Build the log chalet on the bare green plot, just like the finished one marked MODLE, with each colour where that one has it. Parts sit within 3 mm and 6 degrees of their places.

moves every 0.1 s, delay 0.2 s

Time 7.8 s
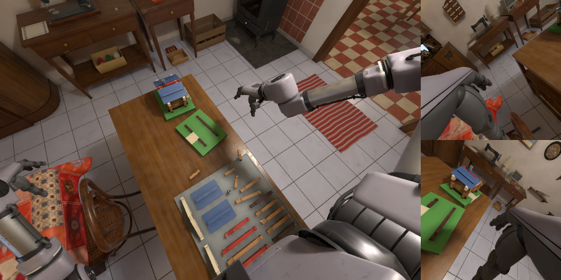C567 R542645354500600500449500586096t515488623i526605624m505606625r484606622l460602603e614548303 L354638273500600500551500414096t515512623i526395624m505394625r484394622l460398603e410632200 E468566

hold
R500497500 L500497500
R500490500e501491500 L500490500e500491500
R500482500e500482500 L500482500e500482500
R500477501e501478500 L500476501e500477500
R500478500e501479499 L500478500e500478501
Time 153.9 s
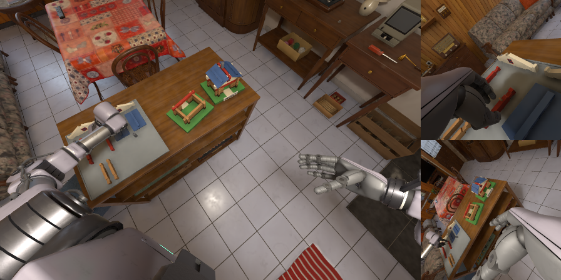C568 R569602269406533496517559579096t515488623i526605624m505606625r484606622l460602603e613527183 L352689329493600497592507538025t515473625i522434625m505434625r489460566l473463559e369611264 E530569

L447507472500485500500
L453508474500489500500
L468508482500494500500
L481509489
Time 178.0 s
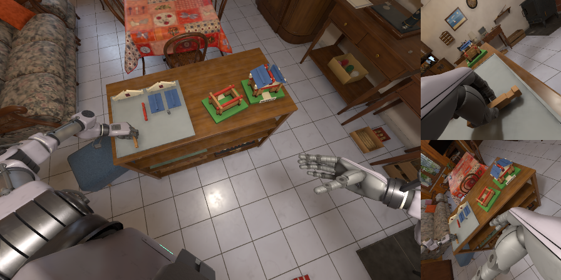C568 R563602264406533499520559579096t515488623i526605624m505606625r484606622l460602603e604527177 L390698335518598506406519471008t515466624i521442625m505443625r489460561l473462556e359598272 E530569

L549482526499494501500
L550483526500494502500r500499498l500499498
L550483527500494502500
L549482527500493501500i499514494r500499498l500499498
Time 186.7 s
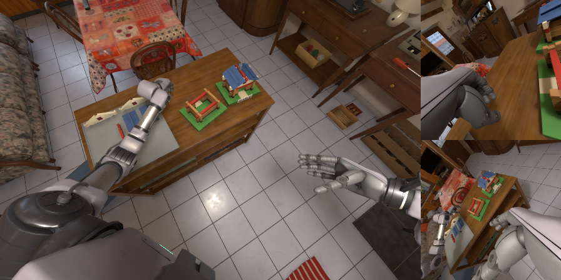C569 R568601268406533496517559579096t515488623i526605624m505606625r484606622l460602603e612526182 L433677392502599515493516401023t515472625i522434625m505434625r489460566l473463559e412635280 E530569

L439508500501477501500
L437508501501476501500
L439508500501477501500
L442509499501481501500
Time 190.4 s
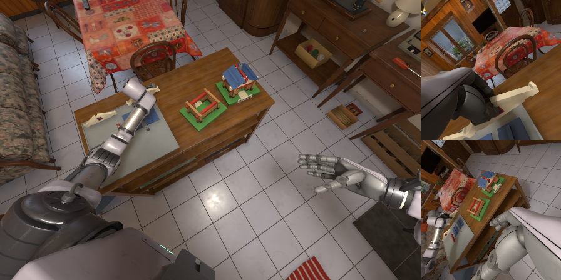C569 R568601268406533496517559579096t515488623i526605624m505606625r484606622l460602603e612526182 L410669386490598515555518419008t515464624i522440625m505440625r488459557l473462552e412636280 E530569

L567495490499497499500r500499500l500499499
L564495490499497499500
L565495490499497499500
L564495490499497499500
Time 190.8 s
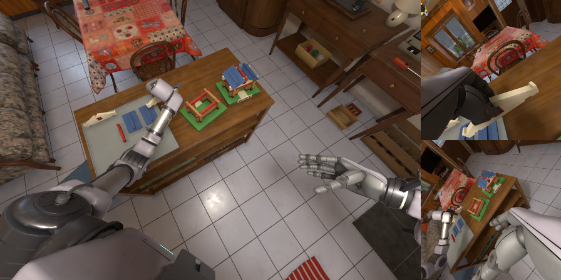C569 R568601268406533496517559579096t515488623i526605624m505606625r484606622l460602603e612526183 L439667382490599513559516421008t515464624i522440625m505440625r488457556l472460551e438640279 E530569

L565495490499497499500
L566495490499496499500
L565496490499497499500
L560499491499498500500
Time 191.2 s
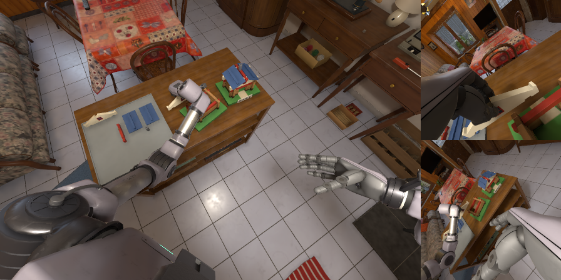C569 R568601268406533496517559579096t515488623i526605624m505606625r484606622l460602603e612526183 L468664378491599511563514424008t515464624i522440625m505440625r488457556l472460551e463636279 E530569

L554504491
L536510494500499499500
L516514497
L505509499
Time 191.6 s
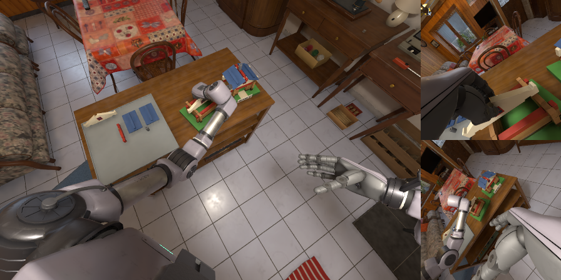C569 R568601268406533496517559579096t515488623i526605624m505606625r484606622l460602603e612526182 L494665374490599510565514426008t515464624i522440625m505440625r488457556l472460551e478629278 E530569

L502502500
hold
hold
L499501500
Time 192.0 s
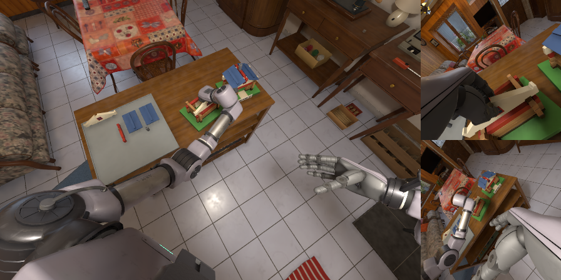C569 R568601268406533496517559579096t515488623i526605624m505606625r484606622l460602603e612526182 L496668374491599510566513426008t515464624i522440625m505440625r488457556l472460551e478629278 E530569

L500503500500500499500
L500504499501500498500
L500505499
L501505500
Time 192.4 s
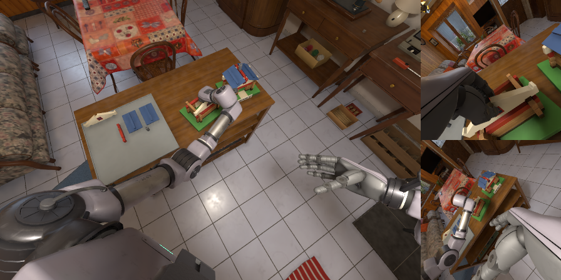C569 R568601268406533496517559579096t515488623i526605624m505606625r484606622l460602603e612526182 L496669374492599510566513426008t515464624i522440625m505440625r488457556l472460551e478629278 E530569

L501505501t505473488i499515494
L500506500
L499505499
L500505500
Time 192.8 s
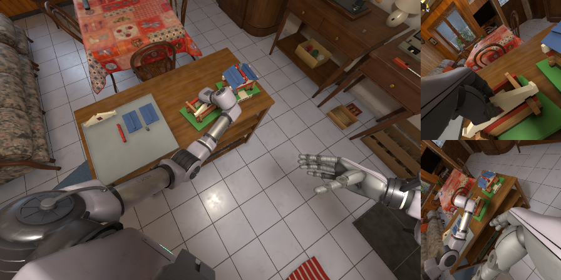C569 R568601268406533496517559579096t515488623i526605624m505606625r484606622l460602603e612526182 L496671374493599511566513426008t515464624i522440625m505441625r488457556l472460551e478630278 E530569

L500504500
L500502500
hold
hold
L500500500
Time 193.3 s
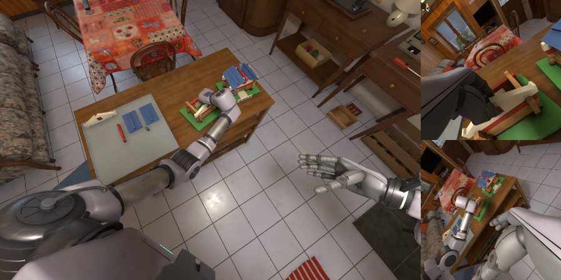C569 R568601268406533496517559579096t515488623i526605624m505606625r484606622l460602603e612526182 L496673374493599511566513426008t515464624i522440625m505441625r488457556l472460551e478630277 E530569

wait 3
L500501500t502483494i499509497m500507497
L500502500t500497499i500502499m500501499
Lt500501500i500499500m500499500
L500502499
Lt501500500i500499500m500499500
Lt500501500i500499500m500499500
L500500500t500504500i500496500m500496500
L500499500t500507499i500495500m500495500r500502504l500501503
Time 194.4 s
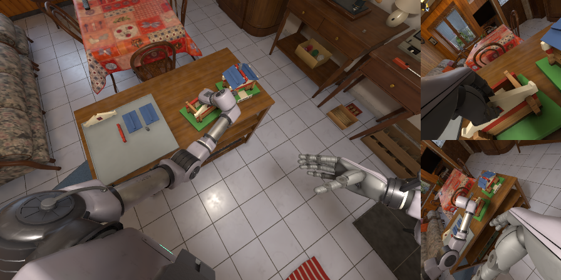C569 R568601268406533496517559579096t515488623i526605624m505606625r484606622l460602603e612526182 L496673373493599511566513426013t515466625i522438625m505439625r488457556l472460551e478630277 E530569

L500498500t500505500r500503506l500501504
L500495500t500502500i500499500m500499500r500502507l500501504
L500488500r500501505l500501505
L497479500r500500504
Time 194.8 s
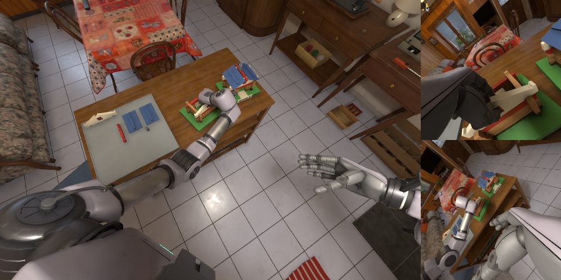C569 R568601268406533496517559579096t515488623i526605624m505606625r484606622l460602603e612526182 L496672373493599511566513426023t515472624i522433625m505434625r489460561l473461554e478630277 E530569

L485470499l500501503
L469466498
L452478498500501501500
L440494498500502501500
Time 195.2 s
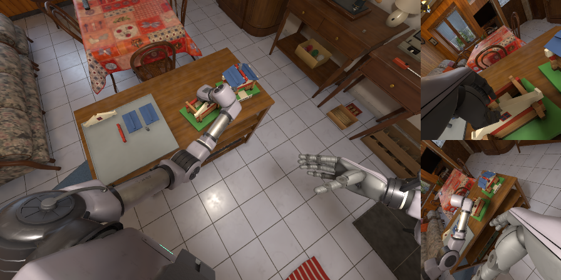C569 R568601268406533496517559579096t515488623i526605624m505606625r484606622l460602603e612526182 L492662373493599511566513426023t515472624i522434625m505434625r489460566l473462559e475632277 E530569

L436506496501502501500
L436510497501502501500
L435512497500502501500
L436511497500502501500
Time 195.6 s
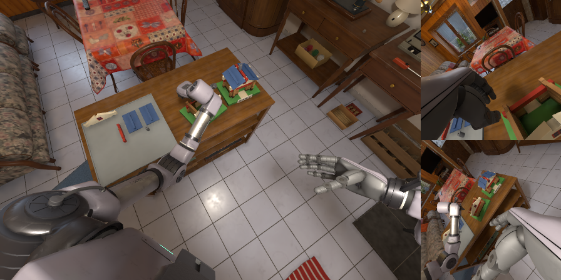C569 R568601268406533496517559579096t515488623i526605624m505606625r484606622l460602603e612526182 L469659372493599512564514425023t515472624i522434625m505434625r489460566l473462559e461639274 E530569

L436512496500502501500
L435512497501502501500
L435511497501503501500
L437511497
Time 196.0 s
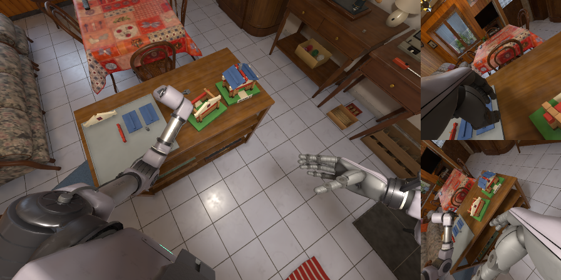C569 R568601268406533496517559579096t515488623i526605624m505606625r484606622l460602603e612526182 L441665370492599512561514422023t515472624i522434625m505434625r489460566l473462559e433644271 E530569

L435512497500502501500
L436512497501502501500
L435512496501502501500
L436511496500502501500
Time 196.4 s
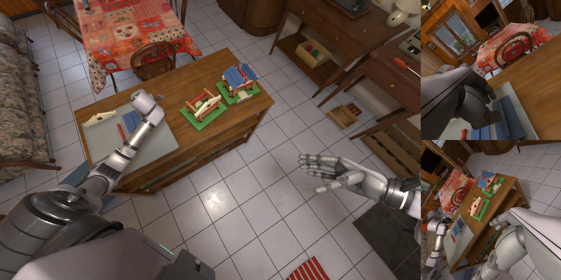C569 R568601268406533496517559579096t515488623i526605624m505606625r484606622l460602603e612526182 L412670368491599513558516420023t515472624i522434625m505434625r489460566l473462559e400637266 E530569

L436511497500502501500
L437511497501502500500
L435512496501503500500
L435511497501503501500
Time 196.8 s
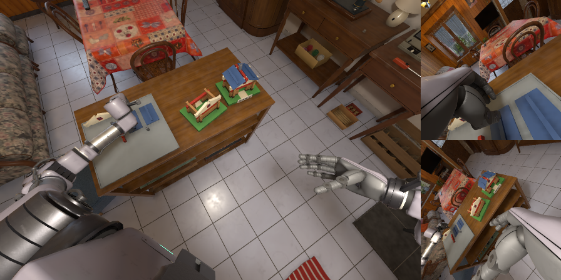C569 R568601268406533496517559579096t515488623i526605624m505606625r484606622l460602603e612526182 L380676366491599514555517418023t515472624i522434625m505434625r489460566l473462559e369611263 E530569

L437511497501502501500
L436512497500502501500
L440512497
L449511497501501500500
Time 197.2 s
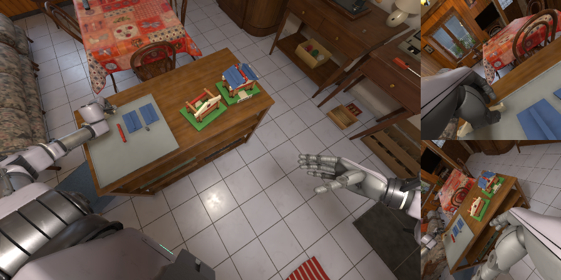C569 R568601268406533496517559579096t515488623i526605624m505606625r484606622l460602603e612526182 L355680365491598516552518417023t515472624i522434625m505434625r489460566l473462559e363601263 E530569

L464511498
L479511499
L492507500
L499503500500500501500
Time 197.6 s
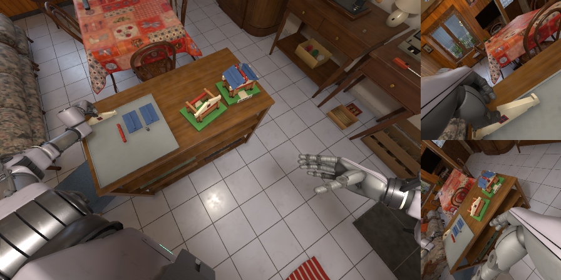C569 R568601268406533496517559579096t515488623i526605624m505606625r484606622l460602603e612526182 L332685363491598516550518416023t515472624i522434625m505434625r489460566l473462559e365605264 E530569

hold
hold
hold
hold
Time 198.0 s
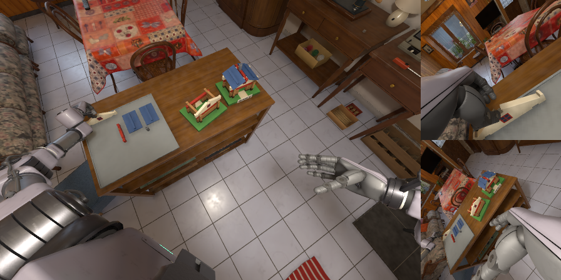C569 R568601268406533496517559579096t515488623i526605624m505606625r484606622l460602603e612526182 L330687363490598516550519416023t515472624i522434625m505434625r489460566l473462559e367608264 E530569

hold
L501500500
hold
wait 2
L500505501
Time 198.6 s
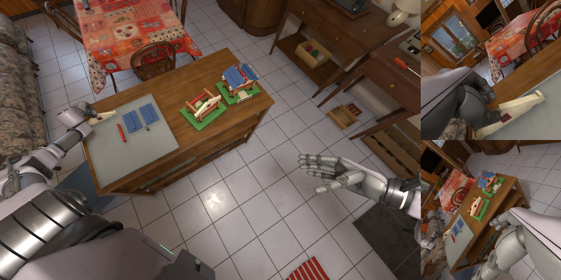C569 R568601268406533496517559579096t515488623i526605624m505606625r484606622l460602603e612526182 L331687363490598516550519416023t515472624i522434625m505434625r489460566l473462559e367608264 E530569

L500510501
L501514500
L500516500
L500513501
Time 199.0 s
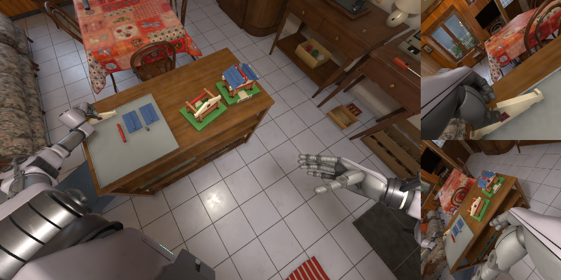C569 R568601268406533496517559579096t515488623i526605624m505606625r484606622l460602603e612526182 L331690363490598516550519416023t515472624i522434625m505434625r489460566l473462559e369611265 E530569

L500508500t500498500i500501500
L500504500t500495500i500505500m500504500
L500501500
Lt500496500i500505500m500504500
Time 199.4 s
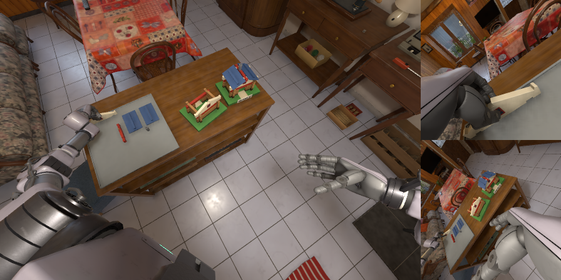C569 R568601268406533496517559579096t515488623i526605624m505606625r484606622l460602603e612526182 L331695363490598516550519416019t515470624i522436625m505435625r489460566l473462559e375617267 E530569

Lt500496500i500505500m500504500
Lt500496500i500505500m500504500
Lt500501500i500500499m500502501
Lt501489496i500505498m500503498r500500499
